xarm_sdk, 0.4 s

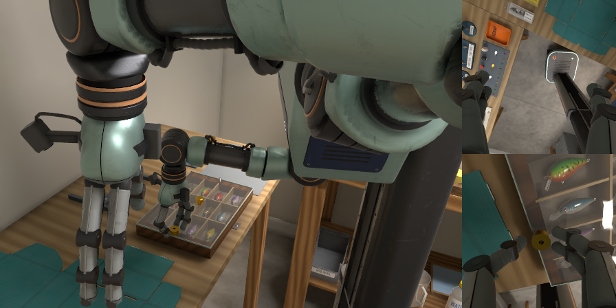R 342 -228 54, 0 0 -100, -55 -83 0, 33, tips 0 -25 145, 12 25 147, -12 25 147. L 314 327 460, 0 0 -100, 0 -100 0, 126, tips 0 75 145, 12 -74 147, -12 -74 147. Base. Camera 204 697 763, 0 -89 -46, -100 -4 7
right.set_servo_cartesian([342.3, -228.0, 53.8, 179.8, -0.1, -33.5])
right.set_gripper_position(222)
right.move_thumb(0.0, -25.1, 145.1)
right.move_index(11.5, 24.9, 147.1)
right.move_middle(-11.5, 24.8, 146.8)
left.set_servo_cartesian([314.2, 327.4, 460.3, 180.0, 0.1, 0.0])
left.set_gripper_position(850)
left.move_thumb(0.0, 75.1, 145.4)
left.move_index(11.5, -74.1, 146.5)
left.move_middle(-11.5, -74.1, 146.5)
base.move(0.0, 0.0, 0.0)

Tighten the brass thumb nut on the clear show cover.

right.set_servo_cartesian([339.6, -228.2, 54.8, 180.2, -0.1, 18.8])
right.set_gripper_position(223)
right.move_thumb(0.0, -25.1, 145.2)
right.move_index(11.5, 24.8, 147.1)
right.move_middle(-11.5, 24.0, 146.8)
left.set_servo_cartesian([314.3, 327.5, 460.3, 180.0, 0.1, 0.0])
base.move(0.0, 0.2, 0.0)
